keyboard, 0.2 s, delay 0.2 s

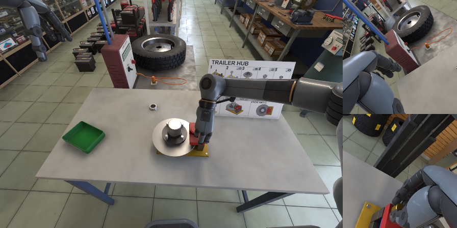R 134 512 317, -1 100 0, -26 -1 -97, 9, tips 17 34 124, 25 58 125, 6 62 124, -13 42 58. L -314 164 389, 0 100 0, 4 0 -100, 96, tips 17 13 122, 29 -106 123, 6 -107 125, -18 -107 121. Head -2 49. Camera 1481, 0 75 66, 100 0 0

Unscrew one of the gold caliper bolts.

R> a1 q24 x9
